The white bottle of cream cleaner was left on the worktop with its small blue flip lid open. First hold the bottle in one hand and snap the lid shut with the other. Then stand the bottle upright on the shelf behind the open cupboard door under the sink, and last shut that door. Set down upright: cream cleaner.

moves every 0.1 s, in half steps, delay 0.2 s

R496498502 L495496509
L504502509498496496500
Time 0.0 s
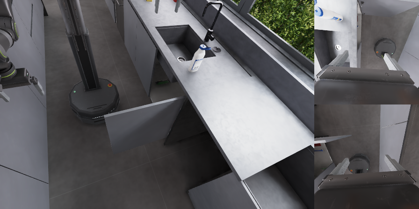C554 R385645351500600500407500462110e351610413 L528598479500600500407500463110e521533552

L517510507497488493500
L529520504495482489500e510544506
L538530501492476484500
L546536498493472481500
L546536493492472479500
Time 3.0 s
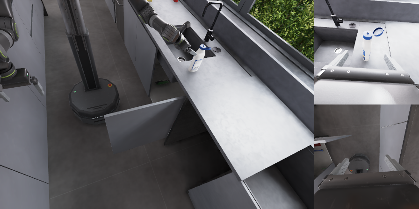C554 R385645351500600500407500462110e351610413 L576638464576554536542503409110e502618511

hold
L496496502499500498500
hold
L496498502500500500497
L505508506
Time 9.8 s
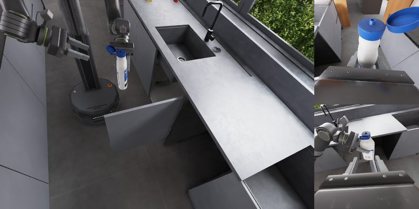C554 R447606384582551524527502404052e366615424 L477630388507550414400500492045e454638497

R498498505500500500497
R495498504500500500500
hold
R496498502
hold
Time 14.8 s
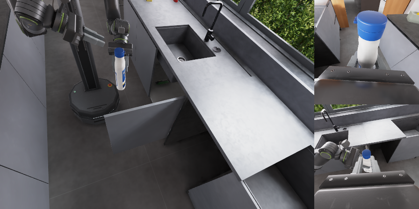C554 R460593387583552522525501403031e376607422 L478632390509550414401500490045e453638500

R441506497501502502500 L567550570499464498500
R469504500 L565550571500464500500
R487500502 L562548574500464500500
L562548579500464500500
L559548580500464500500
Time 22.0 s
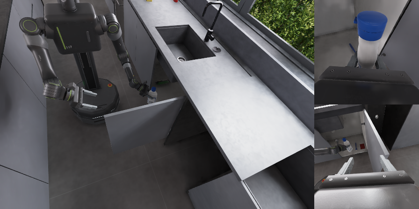C554 R441692386582554520523501403080e362709420 L534782475585549480479498402045e456734548

R497506504 L496502502e501508497
hold
hold
L498496501
hold
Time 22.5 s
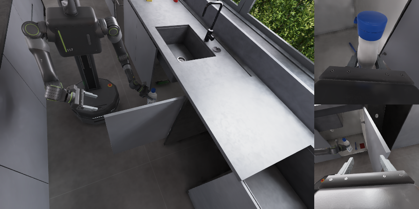C554 R441696386582554520523501403080e363713420 L534785475585548480479498402045e456738549

hold
R498500501 L498498501
R498510501e502508499 L498506501e501512497
R496524502e502524499 L497520499e501526497
R496536500e502536499 L497532499e499538498
R496544500e500542500 L498540501e500542496
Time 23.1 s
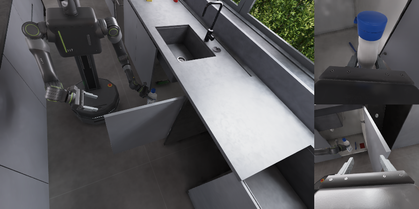C554 R441698386582554520523501403080e363714420 L534788475585548480479498402045e456739549

R496550502e500544504 L498546501e499542494
R499544503e502540504 L498540501e500540496
R498538501e502538499 L496534502e499540498
R496536502e501538497 L496534502e499540498
R496538502e501538497 L498534501e499540498
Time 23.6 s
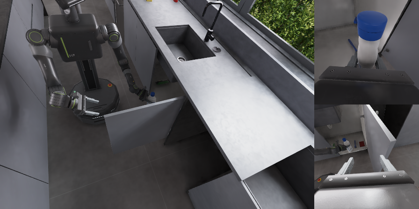C554 R441711386582554520523501403080e362726421 L534800475585548480479498402045e456750548

R498536501e502538499 L497534499e501540497
R498536501e501536497 L497532499e501540497
R496536502e501538497 L498532501e500540500
R496538502e501538497 L498534501e500540500
R497538499e502538499 L498534501e499540498
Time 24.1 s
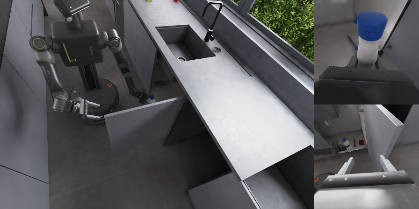C554 R441722386582554520523501403080e363736421 L534811475585548480479498402045e456761548

R497534499e501536497 L498530501e500540500
R496526502e504532494 L498522501e502540504
R496512502e502520495 L498510501e501526502
hold
hold
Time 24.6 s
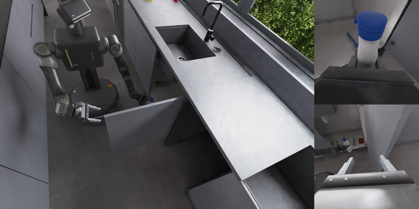C554 R440731386582554520522502403080e363747420 L534821475585549480479498402045e456772548

hold
hold
L502496504
L517500516501498497500
L538506533502496499500
L557512550500494500500
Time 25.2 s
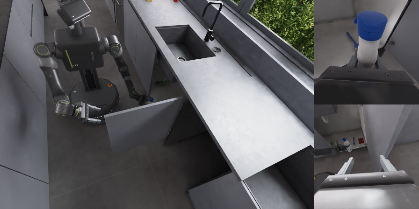C554 R440731385582554520523501403080e363748420 L534821475585548480479498402045e456773549

L572516561500490500500
L577518567502488499500
L578516565502490499500
L577516567502490499500
L575516564502490499500
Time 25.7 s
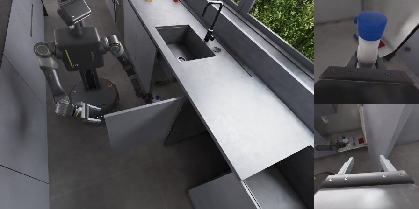C554 R441731386582554520523501403080e363748420 L552826489586549487486499401045e469769553

L565518553501492502500
L555522540500494500500
L545528525
L537530511502498499500
L529530504
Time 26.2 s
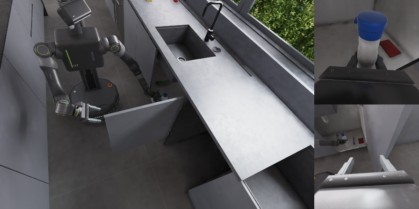C554 R440731386582554520523501403080e362748420 L572832504587549494494500400045e482764550

L520528499
L508516498
hold
hold
hold
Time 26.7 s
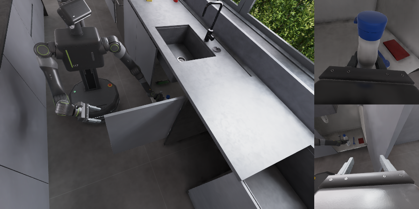C554 R441731385582554520523501403080e362748420 L580841505587549495494500400045e487764537

hold
hold
hold
L499492498
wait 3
L498494501
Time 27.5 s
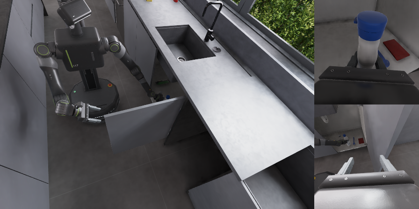C554 R440731386582554520523501403080e362748420 L580841505587550495494501400045e487764537

L498498501
L497504499
L497506499
L497504499
L498504501
L498504501
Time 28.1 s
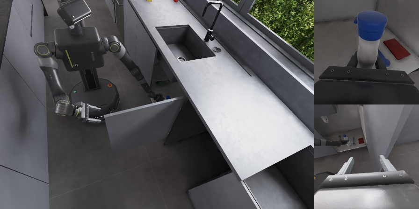C554 R440731386582554520523501403080e362748420 L580843505587550495494500400045e487765535

L498504501
L496494502
hold
hold
hold
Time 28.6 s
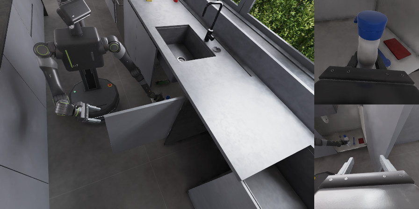C554 R440731385582554520523501403080e362748420 L580844505587549495494500400045e487765532

hold
hold
L500496500500500500535
hold
hold
hold
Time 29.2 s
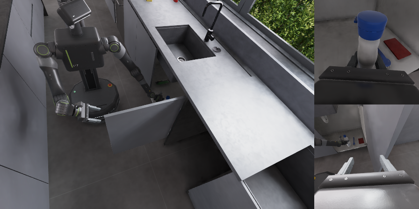C554 R440731386582554520523501403080e362748420 L580844505587549495494500400045e487765533

hold
hold
L482492500
L452484501
L426476503
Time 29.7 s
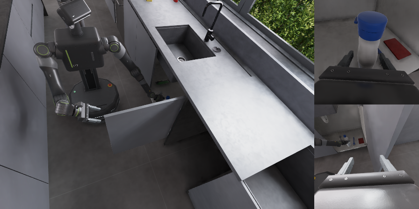C554 R440731385582554520523501403080e362748420 L579844505587549495494500400080e487765533

L410470501
L406464490499502503500
L409462473499506507500
L417458458501510511500
L426458443502512513500
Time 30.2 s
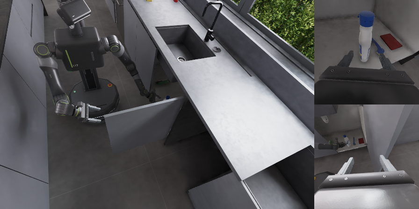C554 R440731386582554520523501403080e362748420 L557836504586551494493500400080e474767552

L431456436502512514500
L432456433502512517500
L438460437501512515500
L450466447501510511500
L467476463502508508500
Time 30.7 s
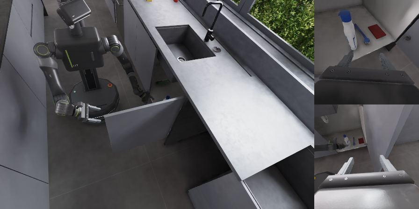C554 R440731386582554520523501403080e363748420 L537825487576563486482500402080e464768558

L484488485
L497496499
hold
L500498500
hold
hold
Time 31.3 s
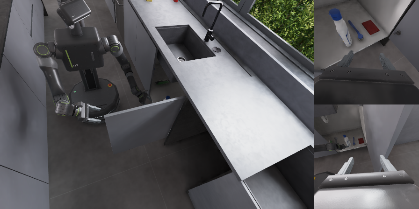C554 R440731386582554520523501403080e363748420 L531821481572567484478500402080e462770555

L500500500
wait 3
R498496501 L498496501
R498490501e500492500 L498490501e499494498
R498482501e500482500 L498482501e499484498
R498474501e500474500 L500474500e501476497
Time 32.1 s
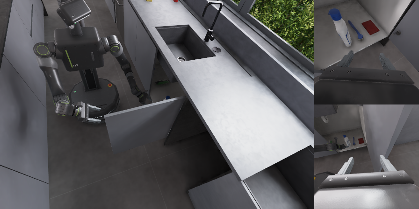C554 R440730385582554520523501403080e363748420 L531821481572567484478500402080e462770555

R498468501e500468500 L500468500e501470497
R498462501e500462500 L500460500e501464497
R496454502e501458497 L498454501e502460499
R496448502e502454495 L498448501e503458501
R498450501e500454496 L498450501e503458501
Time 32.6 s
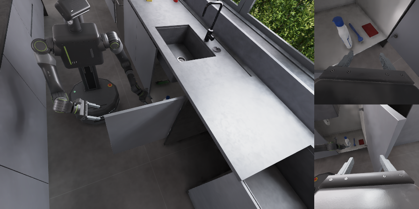C554 R440722385582554520523501403080e363740420 L531812481572567484478500402080e462763555

R498458501e502458499 L500456500e501460497
R498462501e500460500 L500460500e501460497
R498460501e500460500 L498458501e501460497
R498458501e500458500 L498458501e499460498
R496456502e500458500 L498458501e501460497
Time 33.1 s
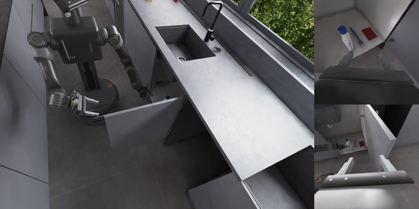C554 R440709385582554520523501403080e363728419 L531800481572567484478500402080e462751556

R496456502e502458499 L498456501e501460497
R498458501e500458500 L500456500e501460497
R498458501e502458499 L500456500e501460497
R499458503e500460500 L498458501e501462497
R498460501e500460500 L498460501e499462498
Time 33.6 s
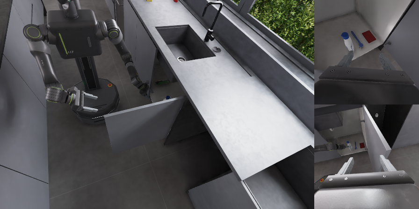C554 R440698385582554520523501403080e363717419 L531788481572567484478500402080e462739556

R498458501e500458500 L498458501e501460497
R496458502e500458500 L498458501e500460496
R496458502e500458500 L498458501e501460497
R498460501e500460500 L498460501e500460496
R498458501e500458500 L498458501e501460497
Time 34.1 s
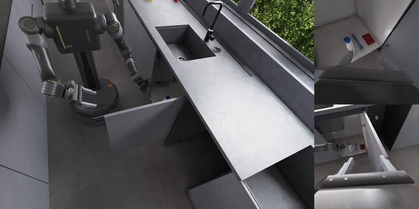C554 R440686386582554520523501403080e363705419 L531777481572567484478500402080e462728556

R496458502e500458500 L500456500e501460497
R496458502e499458498 L500456500e501460497
R498458501e500458500 L498458501e501462497
R498456501e501458497 L498456501e501462497
R498458501e502460499 L498458501e501462497
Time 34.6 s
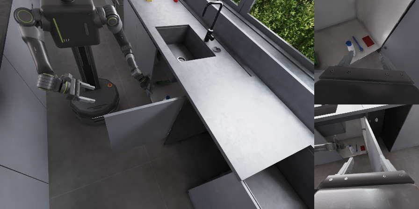C554 R440675386582554520523501403080e363694419 L531766481572567484478500402080e462716556

R496460502e500460500 L498460501e500462496
R496460502e500460500 L498460501e500462496
R496460502e500460500 L498458501e500462496
R498460501e500460500 L498458501e501462497
R498462501e500460500 L498462501e500462496
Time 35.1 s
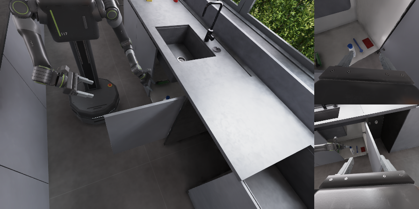C554 R440664386582554520523501403080e363683419 L531754481572567484478500402080e462705556

R498468501e499464503 L498468501e497462495
R496476502e500470504 L498476501e497470493
R496484502e500482500 L498484501e500484496
L498492501e501496497
hold
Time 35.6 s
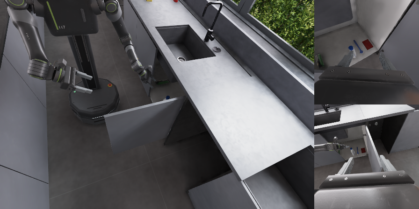C554 R440656386582554520523502403080e363673420 L531746481572567484478500402080e461695555

hold
L496474487501504502493
L492450470503510505479
L491432453504514509500
L488420443507516510470
L488412439507518510500
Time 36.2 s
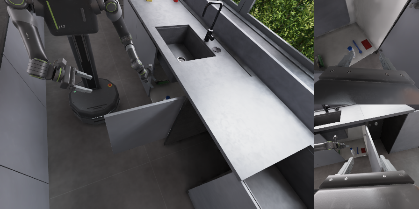C554 R440655386582554520523501403080e363672420 L530741478570569482474500403076e464694555

L487412440507520510486
L487412440507520510500
L487412442508518512487
L487410442508518512500
L488412439505520511489
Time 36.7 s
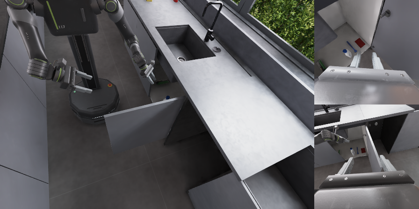C554 R441655385582554520523501403080e363672420 L527718461559577475457504410033e478692544

L488418435505520511500
L489426427508518512491
L490438416508518512500
L492452406505518511500
L497472402504516509500
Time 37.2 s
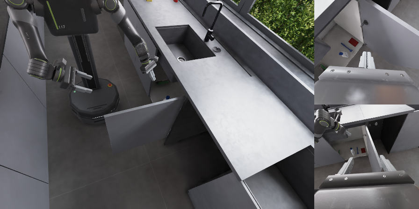C554 R441655386582554520523501403080e363672420 L524695443545584471441504419000e494685522

L500486398505514506500
L501496395505512506500
L501502395503512507500
L501504395503512505500
L501504397503512505500
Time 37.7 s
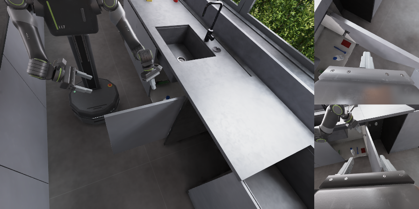C554 R440655385582554520523501403080e363672420 L524689415533590471430503429000e493678492

L501508397503510505500
L502514403503510505500
L500532427502508504500
L499550456501506502500
L498564483
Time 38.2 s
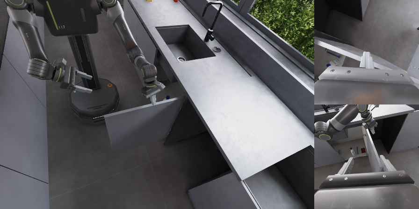C554 R440655385582554520522501403080e363672420 L525691386523593471422500438000e488664467

L498566505
L493552521
L487530528
L484512532
L482504537500498500500
